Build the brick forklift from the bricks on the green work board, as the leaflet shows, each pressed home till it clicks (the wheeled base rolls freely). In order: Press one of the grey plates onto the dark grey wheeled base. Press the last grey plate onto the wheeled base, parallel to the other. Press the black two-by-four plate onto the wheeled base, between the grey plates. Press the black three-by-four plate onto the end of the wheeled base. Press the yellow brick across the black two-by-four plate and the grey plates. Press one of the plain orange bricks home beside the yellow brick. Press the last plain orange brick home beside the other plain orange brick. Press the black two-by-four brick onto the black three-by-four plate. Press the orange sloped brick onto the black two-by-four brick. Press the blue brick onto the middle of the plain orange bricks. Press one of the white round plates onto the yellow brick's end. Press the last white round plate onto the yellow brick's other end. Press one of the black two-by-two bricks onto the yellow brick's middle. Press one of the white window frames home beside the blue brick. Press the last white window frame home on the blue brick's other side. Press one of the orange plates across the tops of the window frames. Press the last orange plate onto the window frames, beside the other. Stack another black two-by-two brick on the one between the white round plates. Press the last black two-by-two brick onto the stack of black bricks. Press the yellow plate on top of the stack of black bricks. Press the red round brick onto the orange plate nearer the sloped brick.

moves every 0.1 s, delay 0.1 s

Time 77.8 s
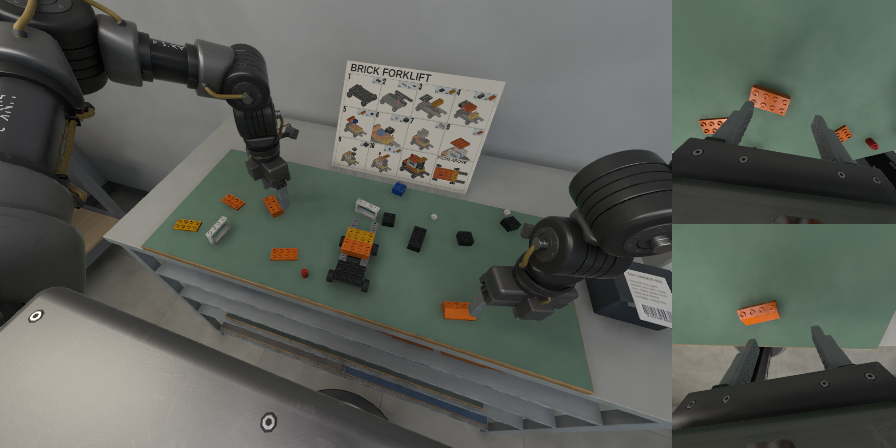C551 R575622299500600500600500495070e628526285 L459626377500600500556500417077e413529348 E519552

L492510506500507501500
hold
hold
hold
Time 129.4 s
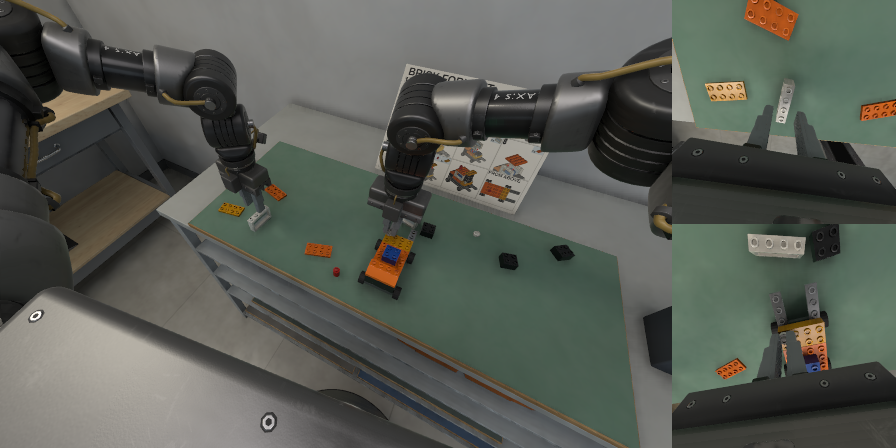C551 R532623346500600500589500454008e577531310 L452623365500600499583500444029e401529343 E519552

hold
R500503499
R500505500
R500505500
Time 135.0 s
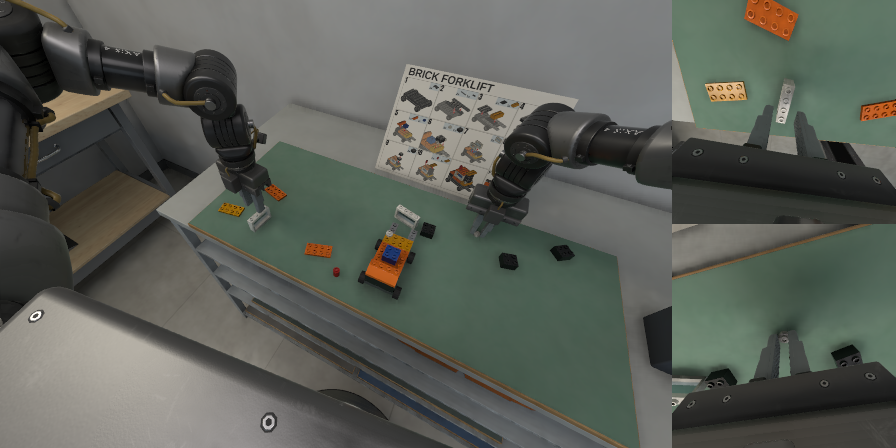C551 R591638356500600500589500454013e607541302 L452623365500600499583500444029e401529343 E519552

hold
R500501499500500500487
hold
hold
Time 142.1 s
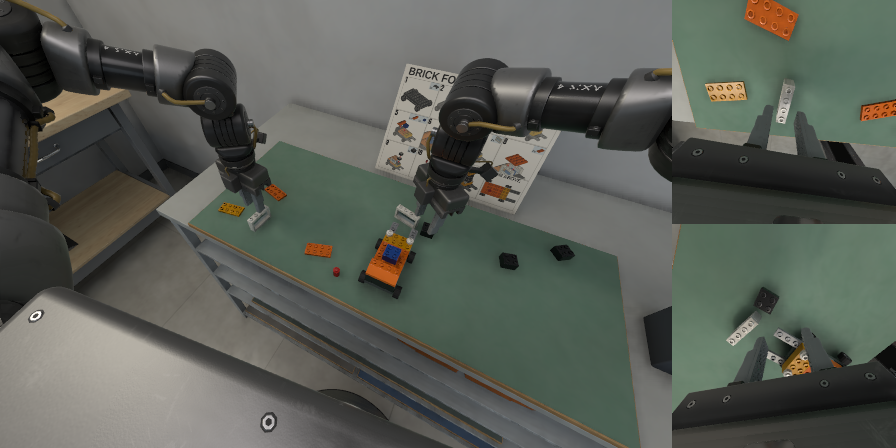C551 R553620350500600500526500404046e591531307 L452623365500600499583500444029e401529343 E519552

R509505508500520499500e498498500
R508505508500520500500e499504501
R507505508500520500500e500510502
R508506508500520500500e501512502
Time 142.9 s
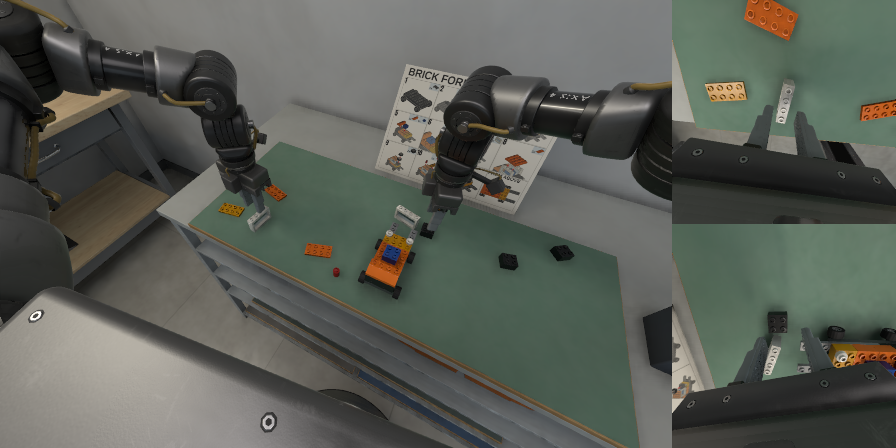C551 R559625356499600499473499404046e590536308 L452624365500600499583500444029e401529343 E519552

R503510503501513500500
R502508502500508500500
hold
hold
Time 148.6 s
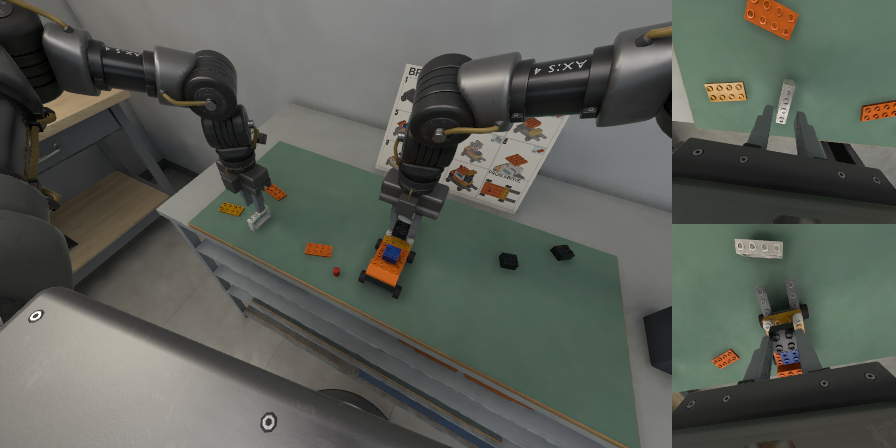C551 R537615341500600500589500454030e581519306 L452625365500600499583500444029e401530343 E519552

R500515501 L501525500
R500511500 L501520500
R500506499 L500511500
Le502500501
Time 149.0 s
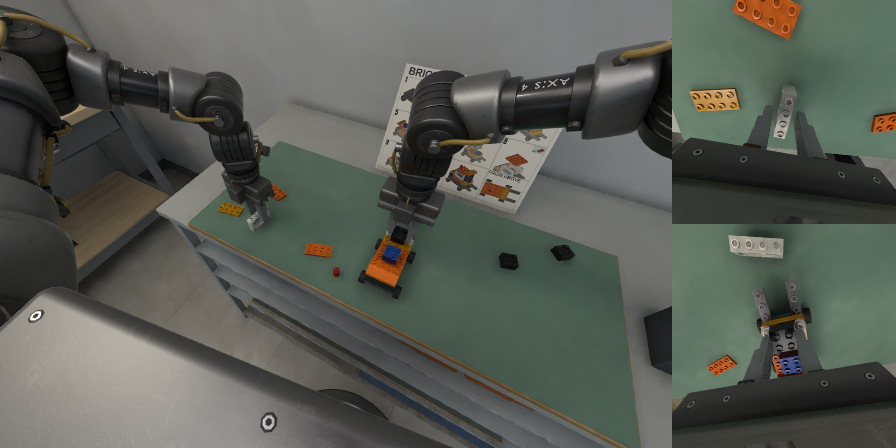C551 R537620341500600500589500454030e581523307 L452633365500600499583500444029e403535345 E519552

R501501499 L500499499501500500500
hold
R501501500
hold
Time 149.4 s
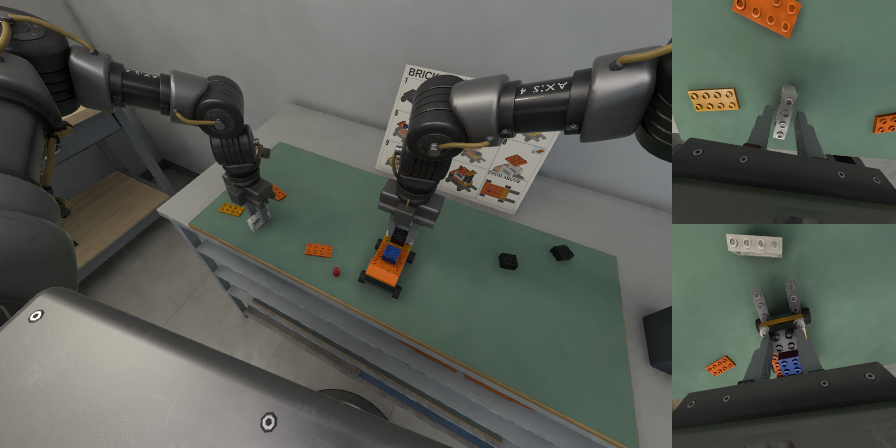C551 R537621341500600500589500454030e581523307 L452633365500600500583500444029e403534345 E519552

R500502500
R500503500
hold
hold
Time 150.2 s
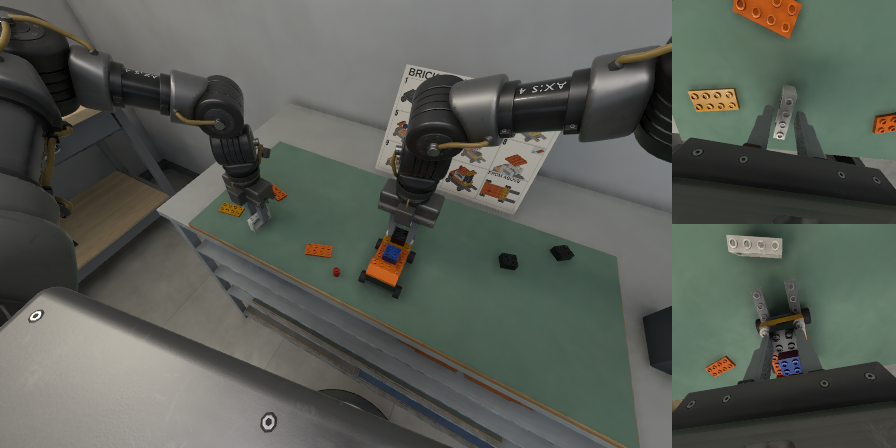C551 R537621341500600500589500454030e581523307 L452633365500600500583500444029e403534345 E519552

hold
hold
R500500500500499500500
R500502500 L500500500
R500503500
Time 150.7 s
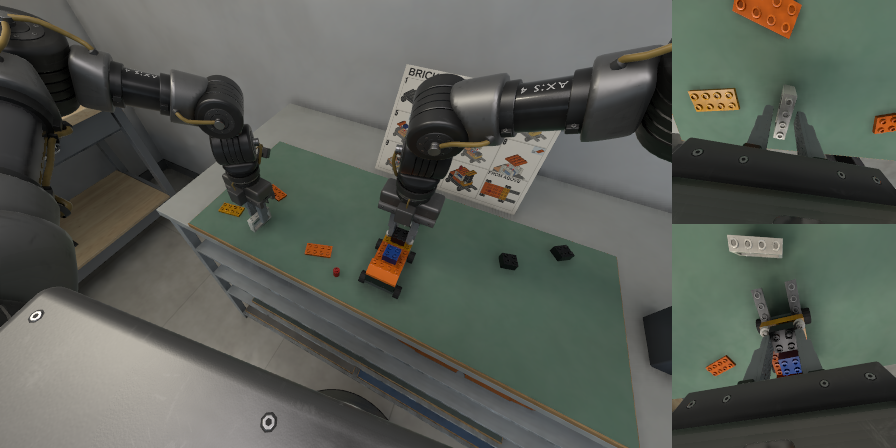C551 R537621341500600500589500455030e581523307 L452633365500600500583500444029e403534345 E519552

R500503500
hold
hold
R500501500
R500499500
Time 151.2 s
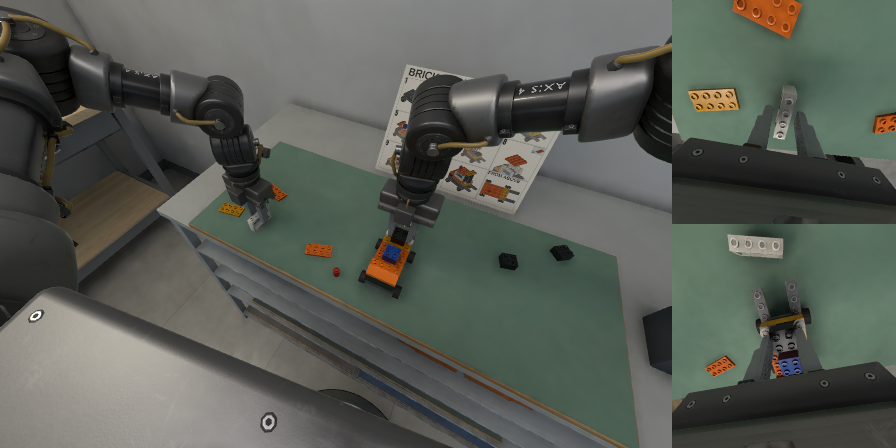C551 R537621342500600500589500455030e580523308 L452633365500600500583500444029e403534345 E519552

hold
R500499501
R500500500500501500500
hold
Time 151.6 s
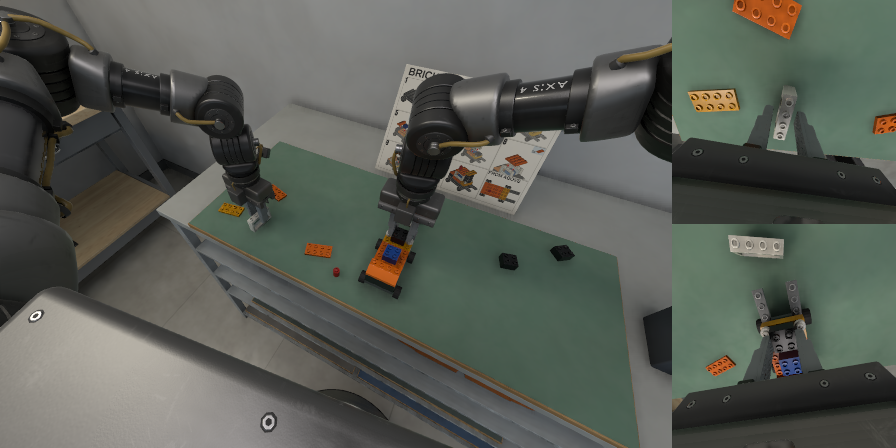C551 R537620342500600500589500454030e581523307 L452633365500600500583500444029e403534345 E519552

R501500499
R501500500
R501501500
R500503500
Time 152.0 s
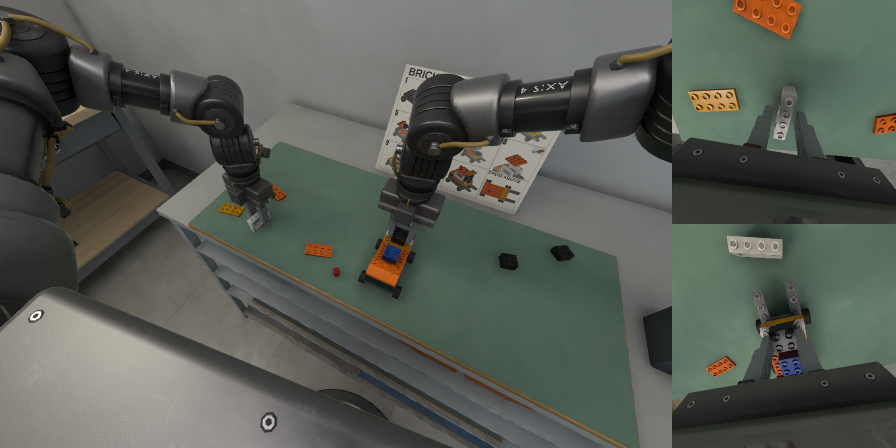C551 R537621342500600500589500454030e581523307 L452633365500600500583500444029e403534345 E519552

hold
hold
hold
hold
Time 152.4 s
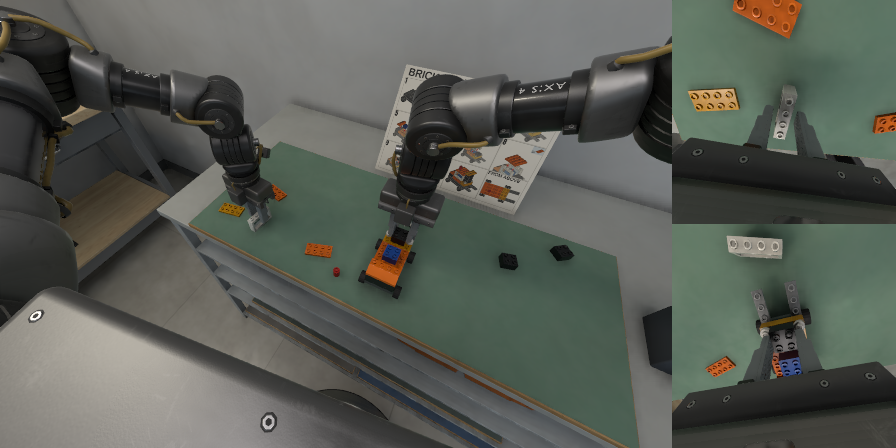C551 R537621342500600500589499454030e581523308 L452633365500600500583500444029e403534345 E519552

hold
hold
R500501500
R500499500
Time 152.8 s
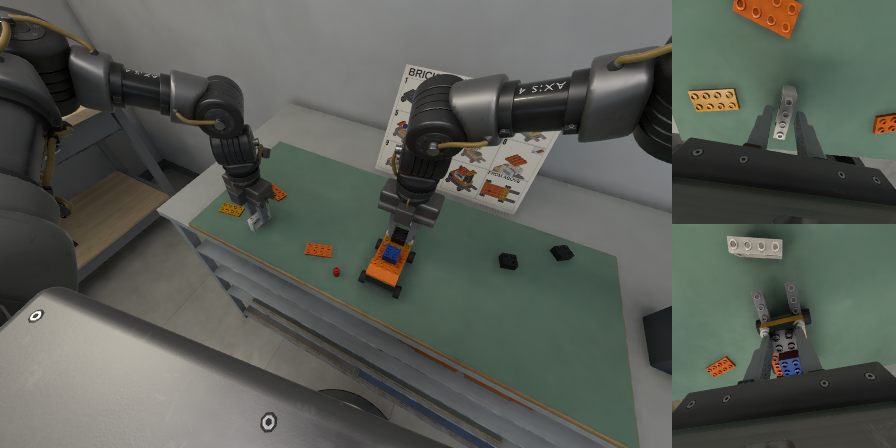C551 R537621342500600500589499454030e581523308 L452633365500600500583500444029e403534345 E519552

hold
hold
hold
R500500500501499500500
R500502500
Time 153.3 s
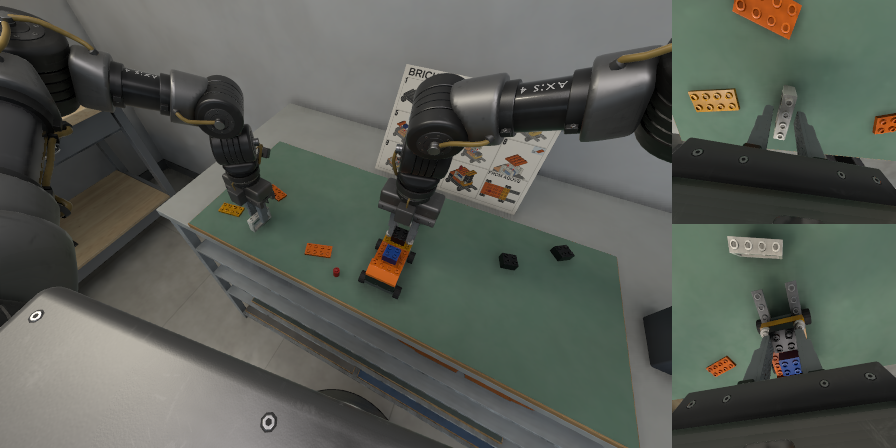C551 R537620342500600500589500454030e581523307 L452633365500600500583500444029e403534345 E519552

R500503500
hold
hold
hold
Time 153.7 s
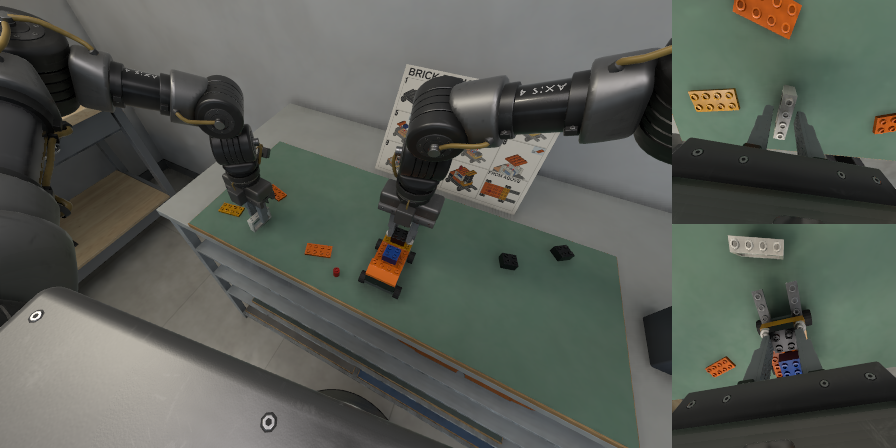C551 R537621342500600500589500455030e581524307 L452633365500600500583500444029e403534345 E519552

R500503499
R500505499499500500500
R500507500
R500509500
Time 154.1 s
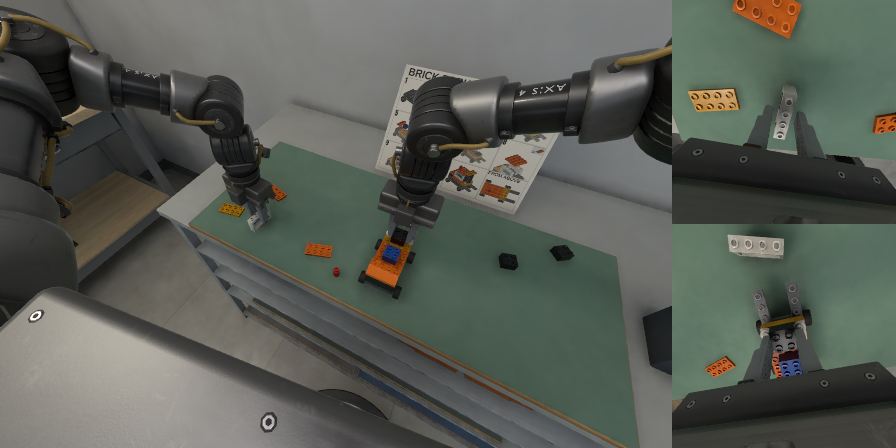C551 R537621342500600500589500455030e581524308 L452633365500600500583500444029e403535345 E519552

R500510500
hold
hold
hold
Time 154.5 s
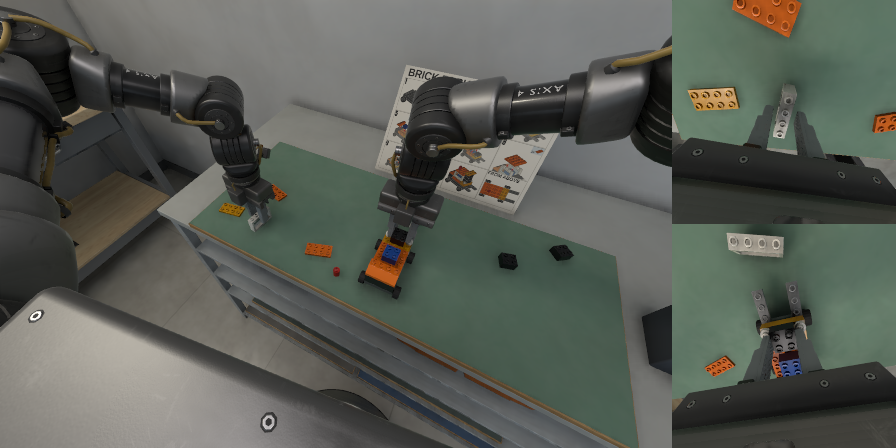C551 R537621342500600500589500455030e581524308 L452633365500600500583500444029e403535345 E519552

R501504501
R501499501
R501498501
R500498500
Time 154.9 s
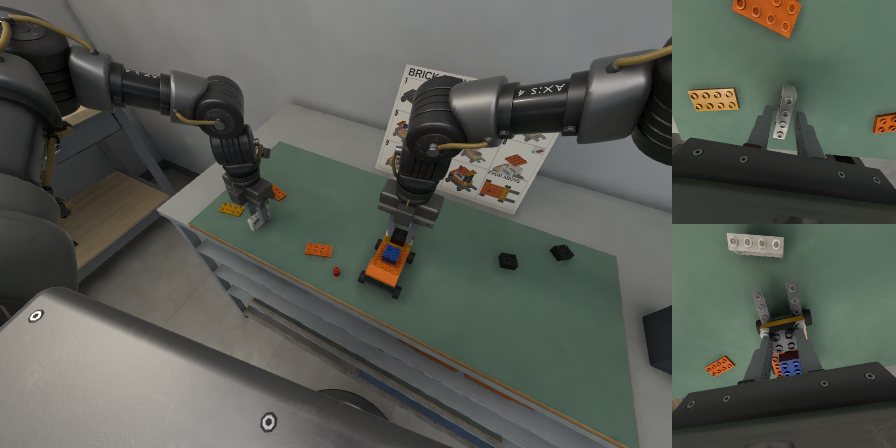C551 R537621341500600499589500455030e581523307 L452633365500600500583500444029e403534344 E519552

R499498498
R498499497501501500500
R499501498
R500504499
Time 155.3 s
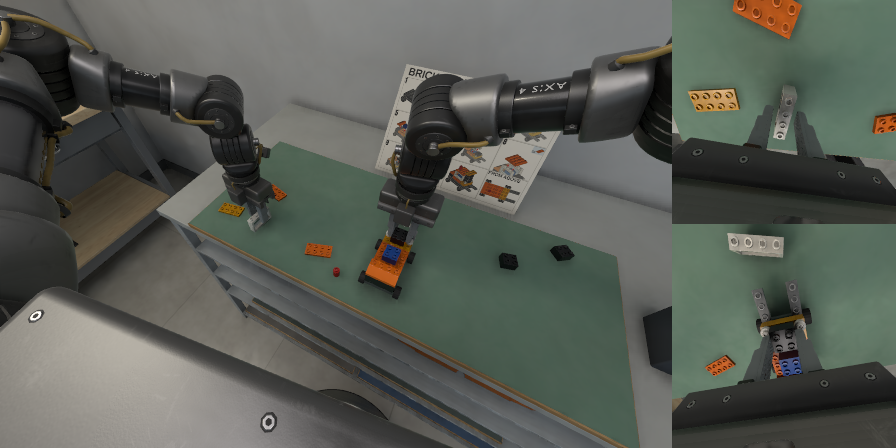C551 R537620341500600500589500454030e581523308 L452633365500600500583500444029e403534345 E519552

hold
R500504499
hold
hold
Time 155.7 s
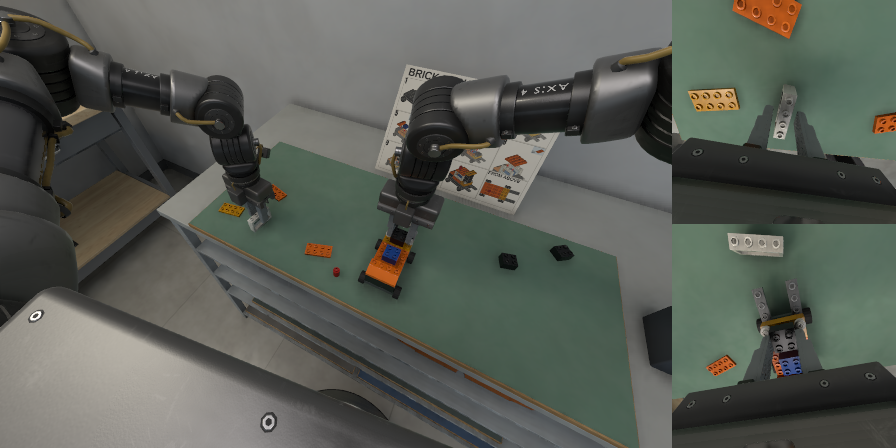C551 R537621341500600501589501454030e581524308 L452633365500600500583500444029e403534345 E519552

hold
R500502500
R500500500
R500500500499499500500
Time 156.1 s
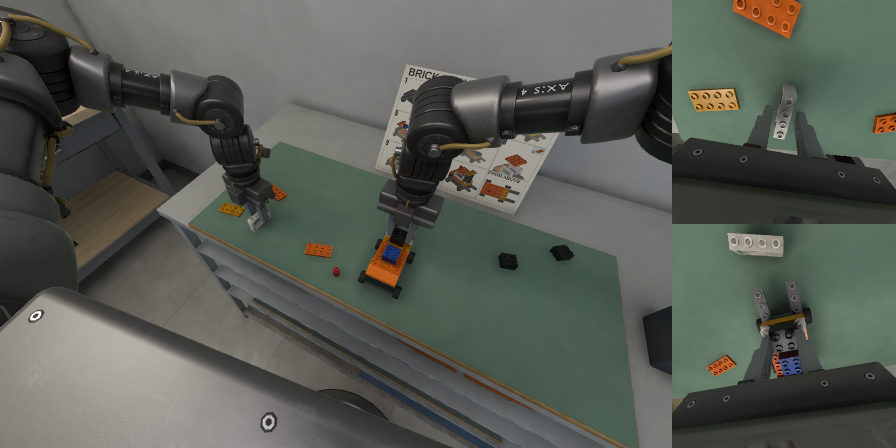C551 R537621341500600501589500454030e581523308 L452633365500600500583500444029e403534345 E519552

hold
hold
R501501499
hold
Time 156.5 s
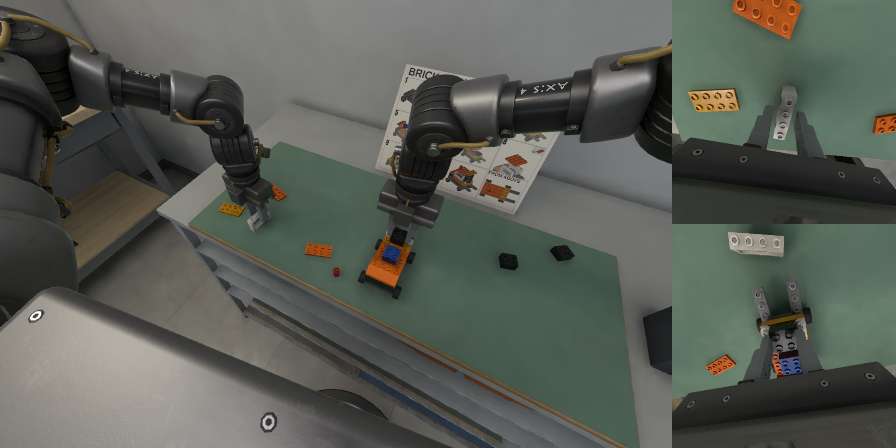C551 R537621341500600500589500455030e581523307 L452633365500600500583500444029e403534345 E519552

hold
R501502500
R500503500
hold
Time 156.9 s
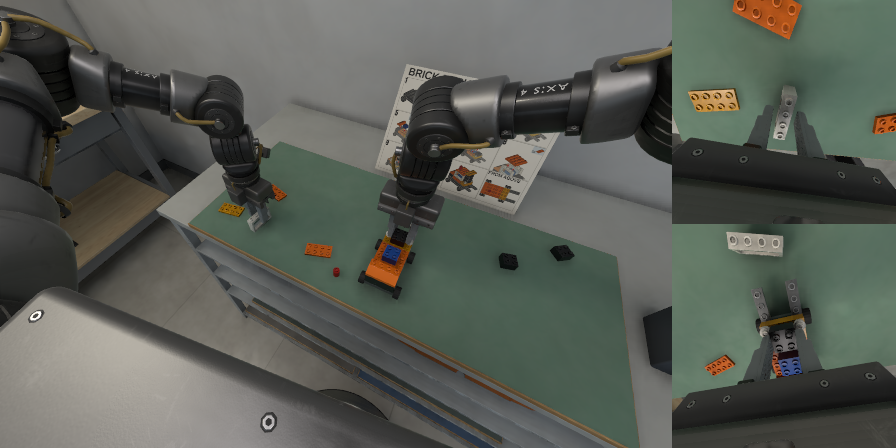C551 R537621341500600500589500455030e581524307 L452633365500600500583500444029e403534345 E519552

hold
hold
hold
R500503500
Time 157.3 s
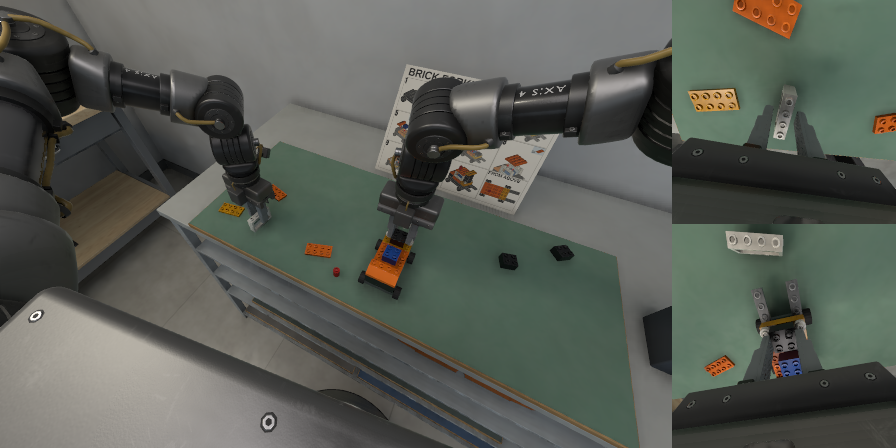C551 R537621341500600500589500455030e581524308 L452633365500600500583500444029e403534345 E519552

R500505500
R500508500
R500509500499500500500
R500508500
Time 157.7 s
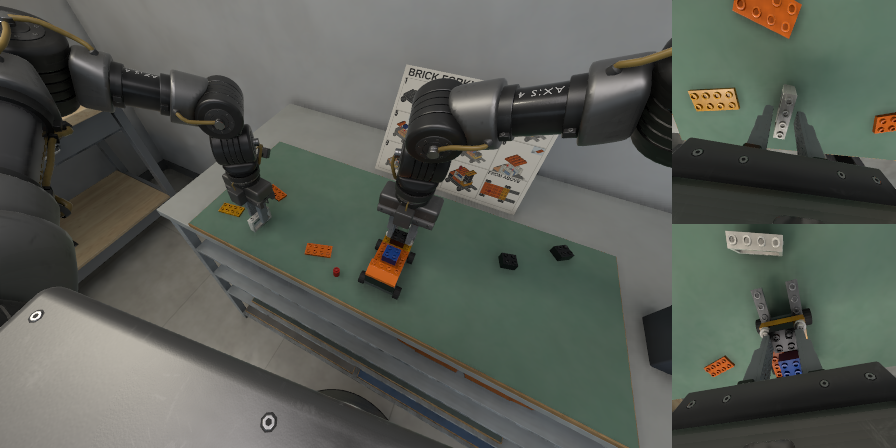C551 R537622341500600500589500454030e581525308 L452633365500600500583500444029e403535345 E519552

hold
hold
hold
L500500501500500500471
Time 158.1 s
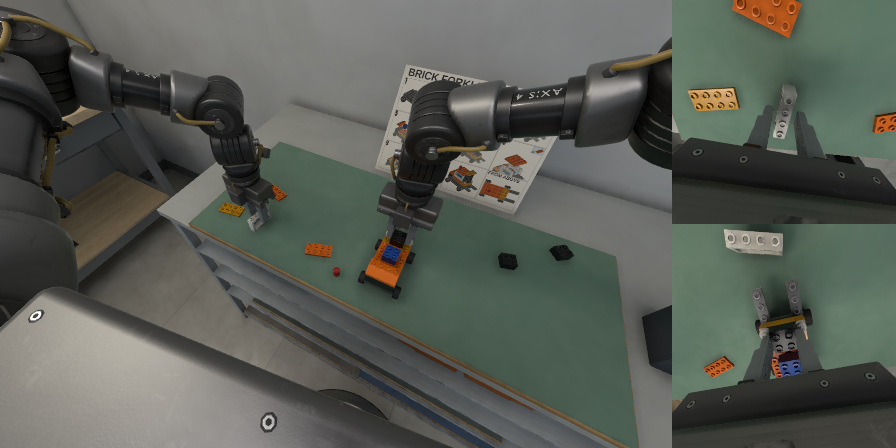C551 R537622341500600500589500454030e581525308 L452633365500600500583500444029e403535345 E519552

R501503501500500500500
R501501501
R500500500
R500500500500500500510
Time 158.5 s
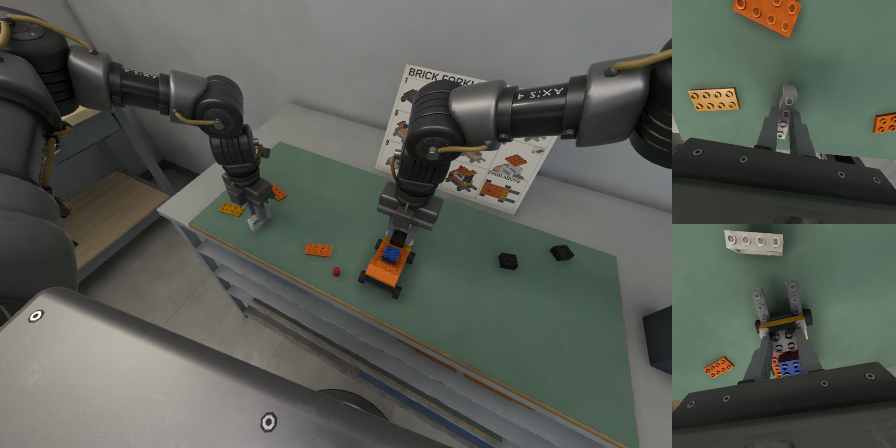C551 R537622341500600500589500454030e581525308 L452633365500600500583500444015e402534345 E519552

R500500500500500500508
hold
hold
hold
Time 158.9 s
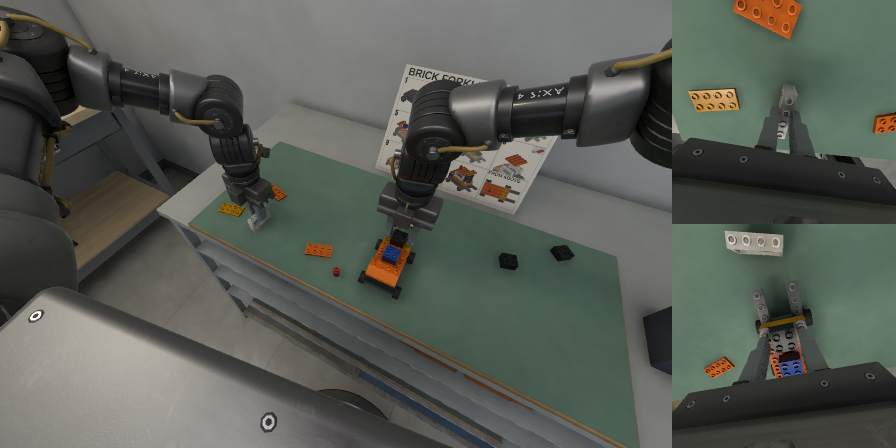C551 R537622341500600500589500454038e581525308 L452633365500600500583500444014e402534345 E519552

hold
R500492500
R502485500500499500500 L501499500
R508482502500493500500 L504494499
R515486503500487500500 L509486496500499500500
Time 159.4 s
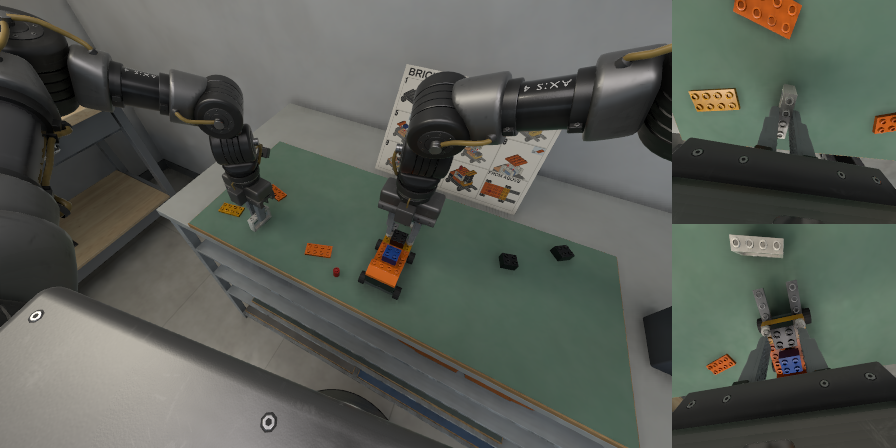C551 R538618341500600500590500457038e582522307 L452632365500600500583500445014e403534345 E519552

R520491506500482500500e508487494 L521480491
R522495506500480500500e509489494 L534478485500498500500
R523498507500480500500e509492495 L546479481500498500500
R524499506500480500500e511494495 L551480478499498500500
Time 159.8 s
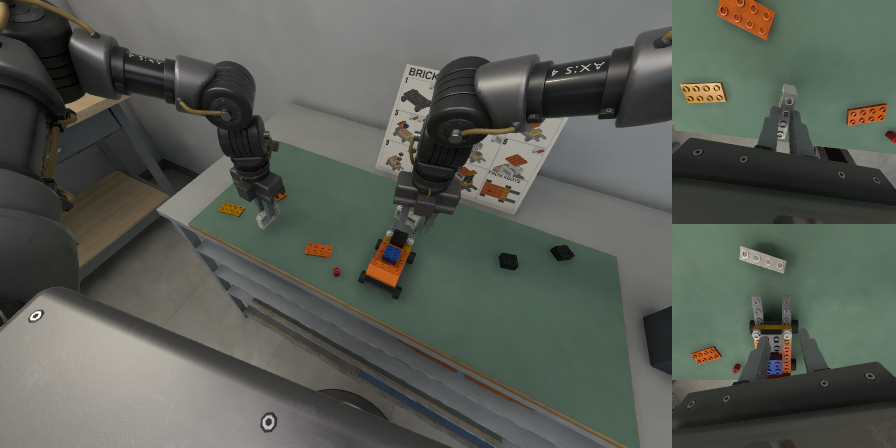C551 R546615344500600500598500481038e586517305 L463624360500600501584500446014e410529347 E519552

R524500507500480500500 L554481476499498500500
R524500507500480500500 L554482476e549483507
R523501507500480500500 L554483476500498500500
R523501507500480500500 L555484476500498500500
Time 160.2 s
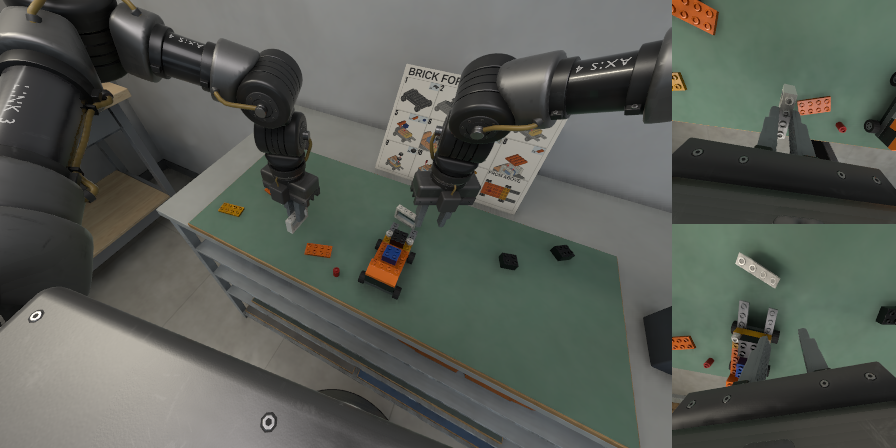C551 R556615347500600500599500511038e589516303 L487616350500600500586500449014e429523350 E519552

R523502507500480500500 L555484475500498500500
R523502506500480500500e513504498 L555485476500498500500
R523503507500480500500e514506498 L554485476500498499500
R523503507500480500500e514508498 L554486476500498499500
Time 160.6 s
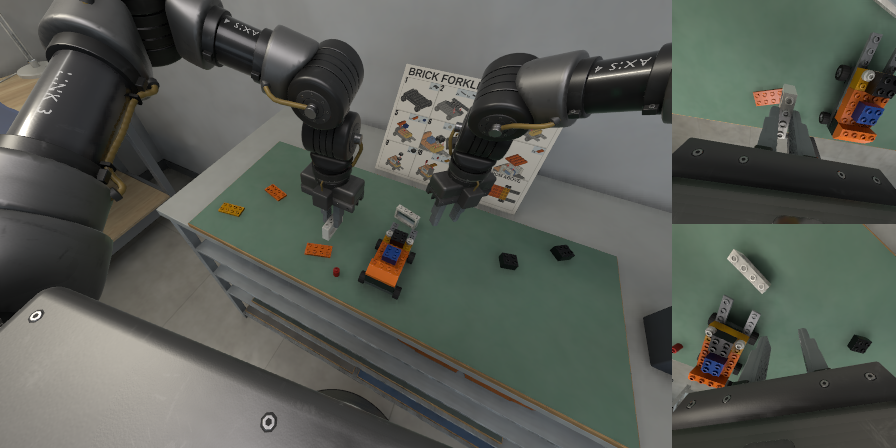C551 R563616349500600500594500534038e593517302 L505612342500600500587500451014e450519349 E519552

R523504506500480500500e512507498 L552490478500498500500
R522504506500480500500e513509498 L547495480500498500500
R522506506500480500500e513511499 L535502484
R521508507500480500500e512514500 L523507490500499499500
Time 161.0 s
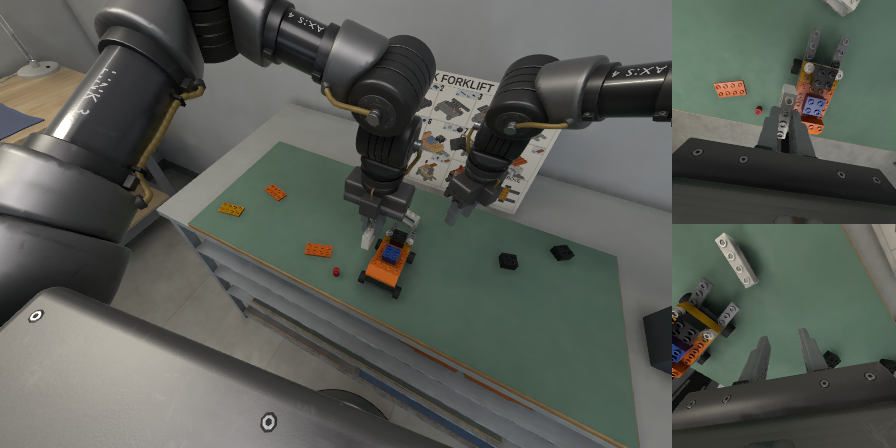C551 R572618352500600500582501557038e598520302 L523609335499600500588501453014e467518346 E519552

R517511506500482500500e510515501 L510507495
R512512504500486500500e507513501 L503504499
R506509502
R502504500501497500500
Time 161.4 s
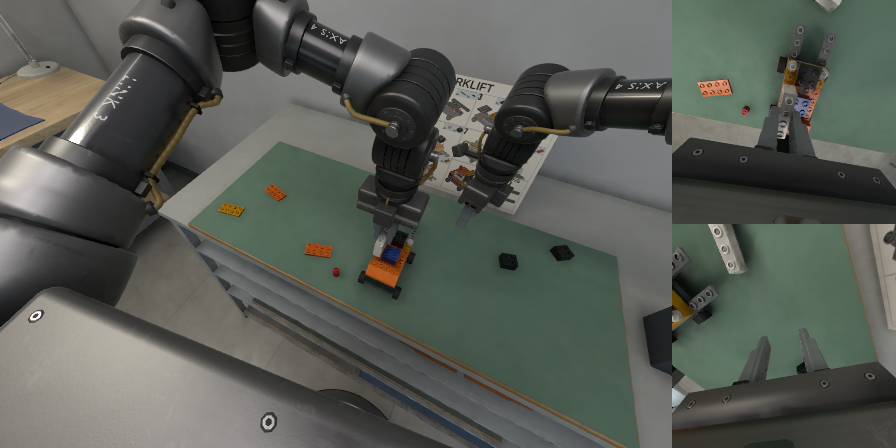C551 R577622353500600499569501572038e601525302 L526611333500600500589500454014e470519345 E519552

hold
hold
hold
L499506500
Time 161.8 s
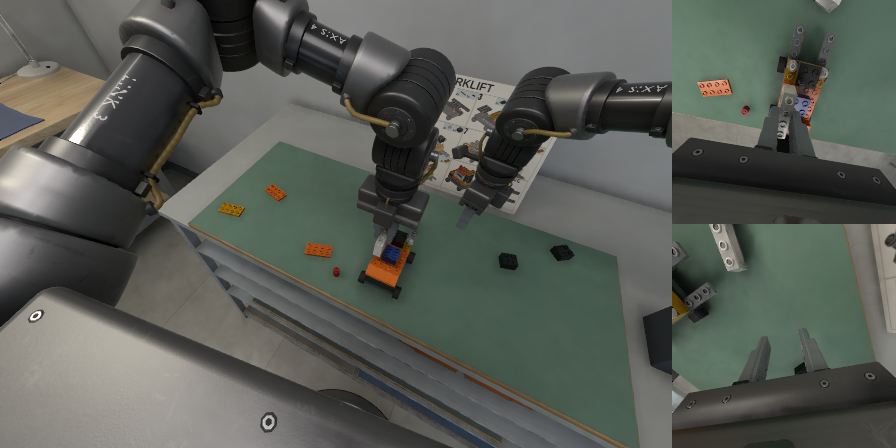C551 R577622353499600500569500573038e601525302 L526611333500600500589500454014e470519345 E519552

L499513500
L499516499
L500513500
L501508499
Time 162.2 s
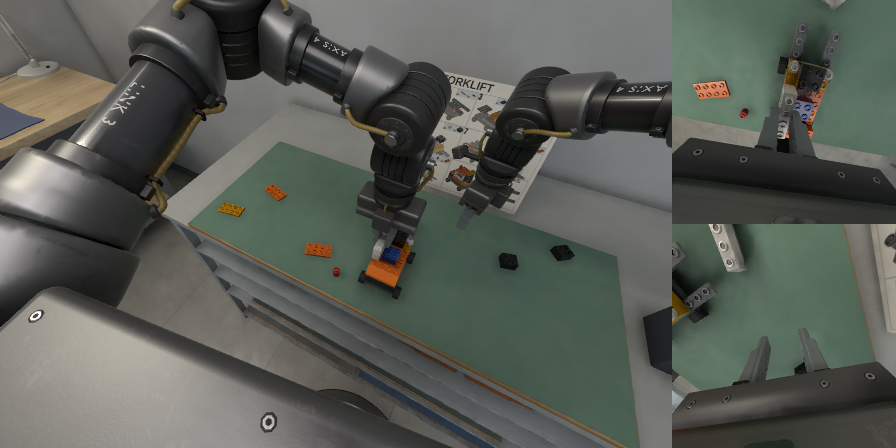C551 R577622353499600500569500572038e601525302 L525616333500600500589500454014e471523346 E519552

L501504498
L501503498
L500503499
L500503500
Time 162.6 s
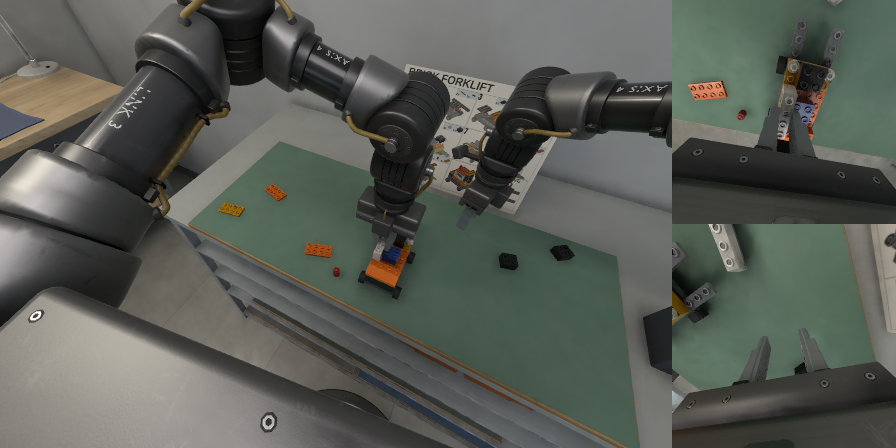C551 R577622353499600500569500572038e601525302 L526618333500600500589500454014e471524347 E519552

hold
hold
hold
L500504499
L500506499
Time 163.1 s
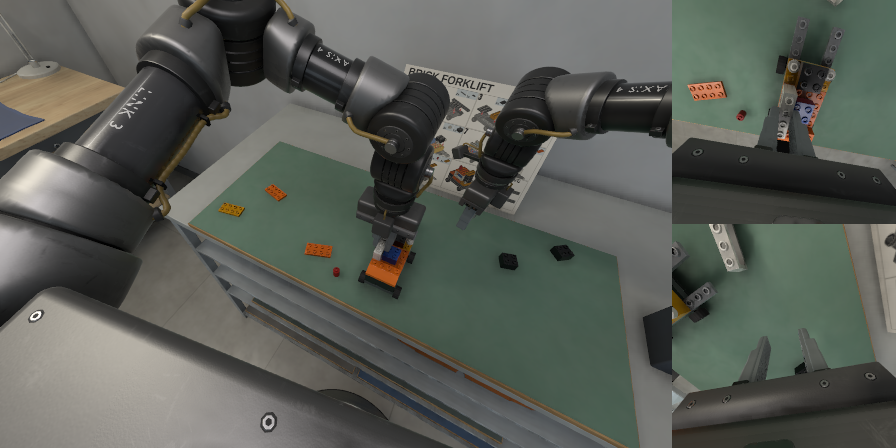C551 R577622353499600500569500572038e601525302 L526618333500600501589500454014e471524347 E519552

L500508499499500501500
L500509500
L500508500
hold
